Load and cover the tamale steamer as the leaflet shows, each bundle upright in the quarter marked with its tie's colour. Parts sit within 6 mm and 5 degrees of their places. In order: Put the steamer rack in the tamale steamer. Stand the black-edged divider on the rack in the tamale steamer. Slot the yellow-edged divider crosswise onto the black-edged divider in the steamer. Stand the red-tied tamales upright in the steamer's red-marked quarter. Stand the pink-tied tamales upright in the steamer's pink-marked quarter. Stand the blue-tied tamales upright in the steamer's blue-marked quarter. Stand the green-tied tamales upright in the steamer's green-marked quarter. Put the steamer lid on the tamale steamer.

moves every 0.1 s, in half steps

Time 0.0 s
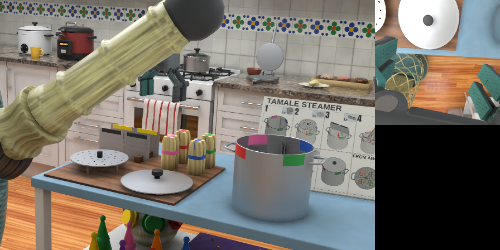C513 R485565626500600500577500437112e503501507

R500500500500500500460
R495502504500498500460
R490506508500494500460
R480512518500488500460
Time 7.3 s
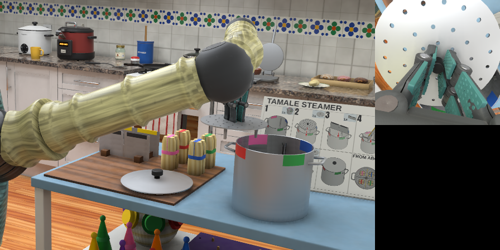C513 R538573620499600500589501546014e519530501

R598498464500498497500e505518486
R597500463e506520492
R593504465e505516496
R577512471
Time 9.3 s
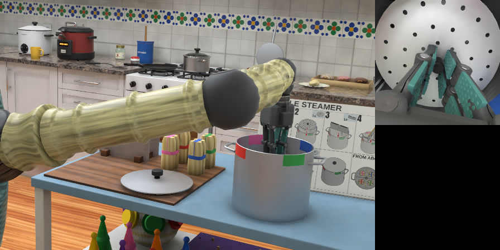C513 R566601609500600500589500546014e522542497

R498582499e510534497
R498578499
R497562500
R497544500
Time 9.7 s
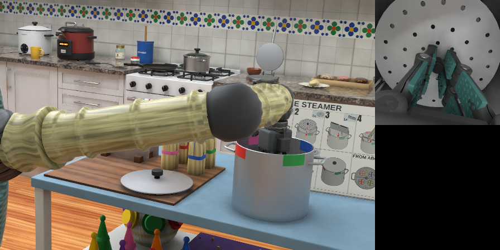C513 R566617609500600500589500546014e524548497

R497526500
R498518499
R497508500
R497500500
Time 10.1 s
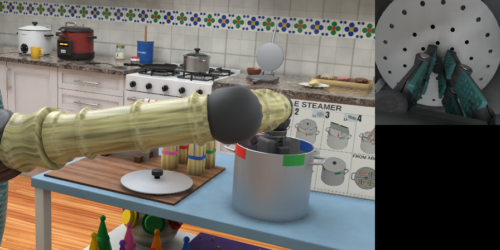C513 R566623609500600500589500546014e524549497

R497498500500500500500
hold
R500498500500500500519
hold
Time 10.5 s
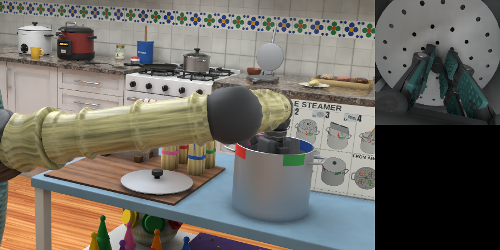C513 R566623609500600500589500546028e524549497

hold
R497500500
R497498500
R497486500
R500470500
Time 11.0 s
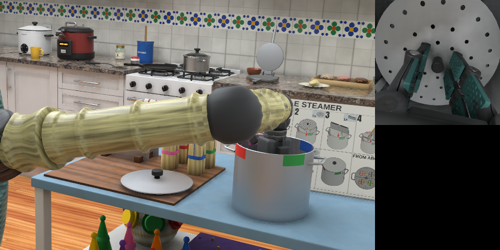C513 R566623609500600500589500546033e524548497

R499444502e497490498
R499420502e496484499
R500402500e493474500
R499394502e492466504
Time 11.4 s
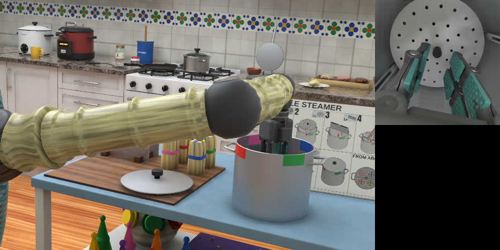C513 R566606609500600501589500546033e523545496

R499394502e493468507
R498398503
R490416508
R477438518498496499507
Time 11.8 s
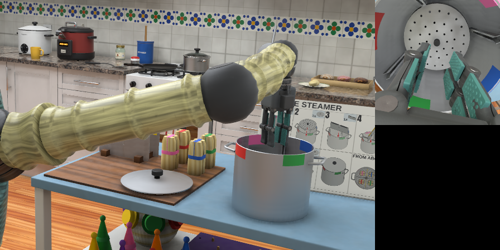C513 R565585610500600501589500546033e521538498

R453464540498492499500
R430482558500490500500e499478533
R417496566499488502500e501482540
R413504569499488502500e501480544
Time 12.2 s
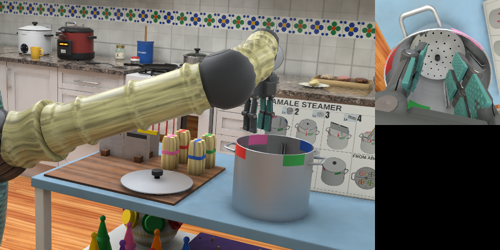C513 R552580621500600500585500553040e520532505

R415508570500488500500e498478548
R414506571502488501500e498480552
R412506570502488501500e497480557
R412508570500488500500e496480558
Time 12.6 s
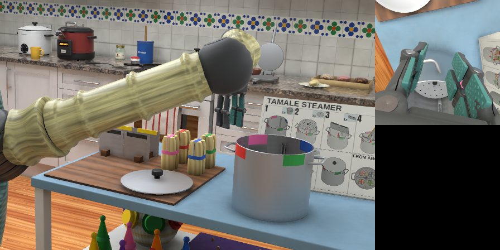C513 R533581636500600500580500560040e520527516

R412508570500488500500e495480563
R415508570502488501500e493480563
R415508570502488501500e490480566
R416508568502488501500e488482570
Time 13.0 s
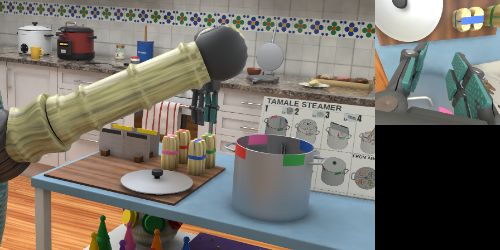C513 R517583650500600500575500566040e518522531

R415508570502488501500e486484573
R412510570502488501500e485488577
R415512570500488500500e482488578
R415510570500486500500e478486580
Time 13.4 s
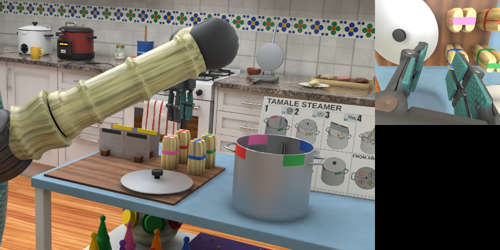C513 R496586667500600499567500574040e515519548

R415510570502488501500e475490580
R414512571502488501500e473492581
R415512570502488501500e470494581
R416512568502488501500e467496582
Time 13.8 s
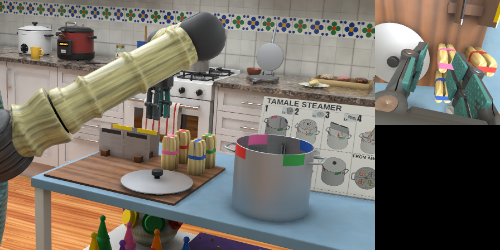C513 R480588681500600499561500579040e509517566

R415516570500488500500e464500582
R415516570500488500500e460504585
R416518568502488501500e460506582
R417520566503488500500e458508578
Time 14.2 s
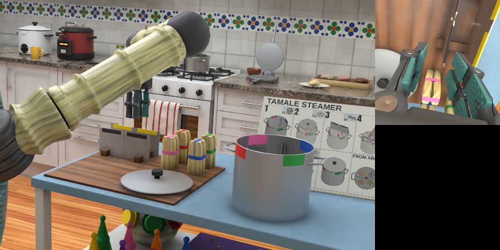C513 R461592696500600499553501585040e500517585

R426520560503490500500e460510572
R434522552502490501500e464512562
R450522541502492501500e471512548
R465522529e479514537
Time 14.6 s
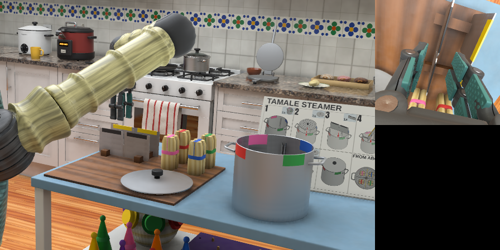C513 R444597709500600500546501589040e492520600

R479520520500498500500
R489518509
R495510504
R498502499
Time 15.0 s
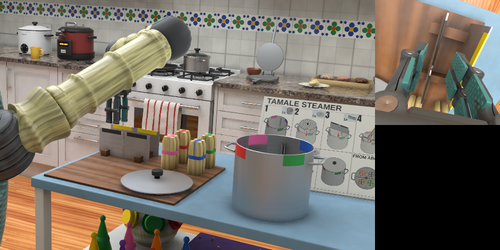C513 R441601712500600499545501589040e490521603

hold
hold
R499506502502498501482
R497516500
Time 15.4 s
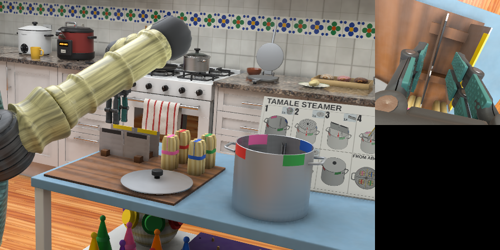C513 R441601712499600500545500589038e490522603

R494530498501498498500
R492538497
R494540498e506522509
R498538499
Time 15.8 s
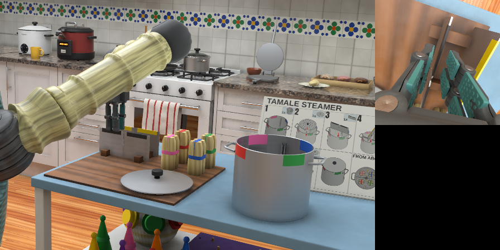C513 R440609712500600500544500590022e491524605

R500532500
R499520502500500500478
R497512500
R500506500
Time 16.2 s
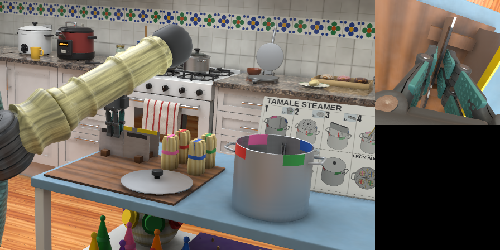C513 R440614712500600500544500590001e491527606

hold
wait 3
R500490500
R500476500
R501448498e498480489
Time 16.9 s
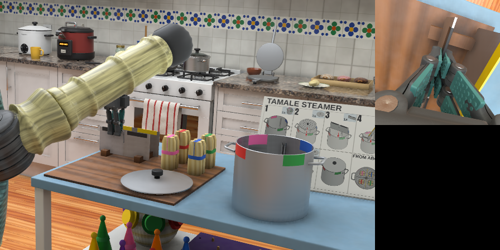C513 R440612712500600500544500590002e491526605

R502424497e497472483
R512408489e499464473
R524406480e506462463
R540410467e516462450
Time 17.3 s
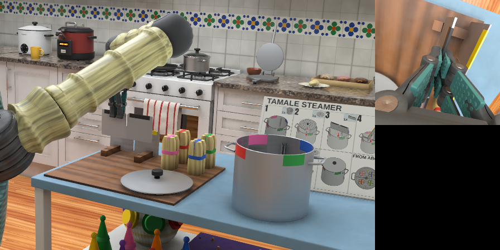C513 R443594709500600501544499590002e491518599

R553420456e524468441
R563432449e533478432
R569446443e535484429
R574456439e534488426
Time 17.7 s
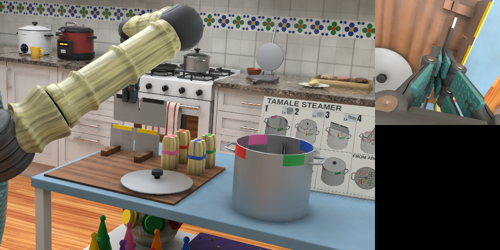C513 R456579698500600501544499590002e498513584

R575460438e536492425
R577466435e537498423
R577474435e534502424
R580480434e531506424
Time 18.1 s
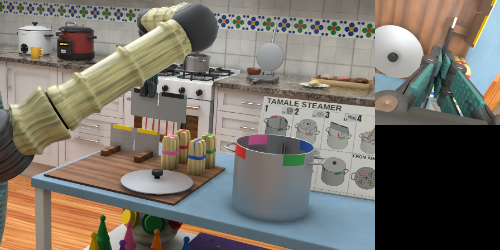C513 R473571684500600501544499590002e506512567

R581480432e531508424
R580482434e530512426
R580486434e527514426
R580490434e524516427
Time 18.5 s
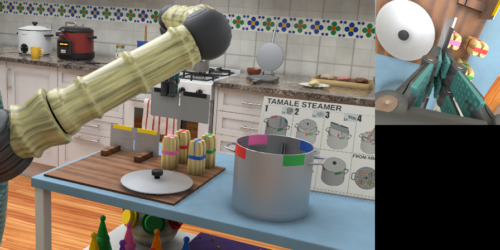C513 R491567670500600501544499590002e512515550

R579490433e520516429
R581492432e520520429
R583494431e518522432
R580496434e514522434
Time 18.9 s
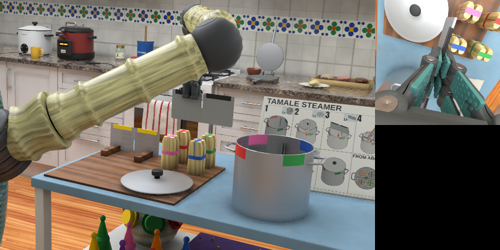C513 R509566655500600501544499590002e517520534

R580496434e513522436
R580496434e511522439
R581500432e510524441
R580502434e507526444
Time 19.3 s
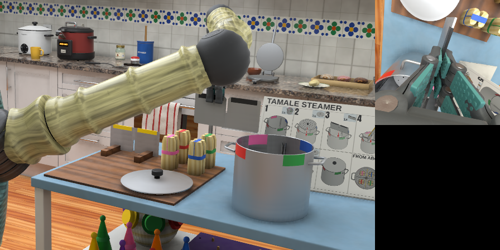C513 R524565642500600501544499590002e519525520

R580500434e508526447
R579500433e506524450
R576500436498500499500e503522453
R569502443e502520462
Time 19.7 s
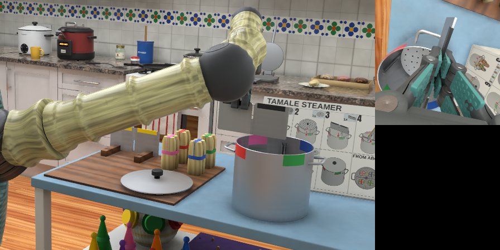C513 R544566625500600501544499590002e521531508

R559502451e502518470
R546500462
R536498469
R525498478
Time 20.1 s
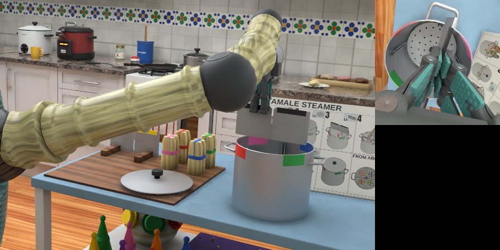C513 R555566616500600501544500590002e521534502

R516500487
R506500495
R500498500
hold
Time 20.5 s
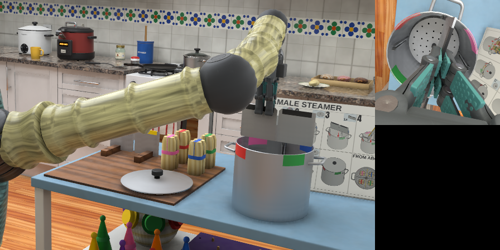C513 R558567614500600500544500590002e521535501

hold
hold
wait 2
R497496500
hold
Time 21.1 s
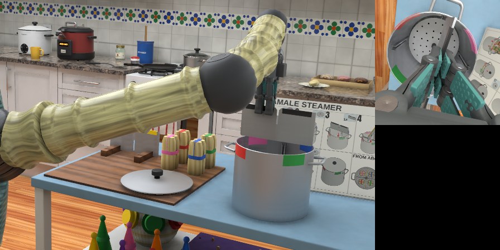C513 R558566614500600500544500590002e521534501

hold
hold
R497508500
R496520499
R497532498
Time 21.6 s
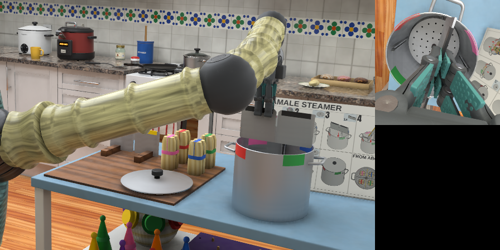C513 R557569614500600500544500590002e521535501

R498538499
R499542502e506522495
R497544500
R497546500
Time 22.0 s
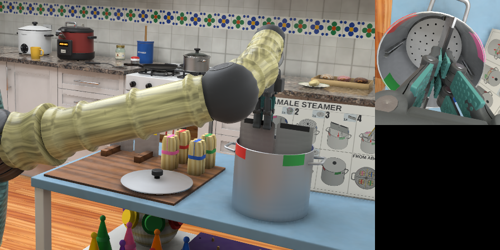C513 R557578614500600500544500590002e522539499

R497552500
R497560500
R500564500
R498558499e506526495
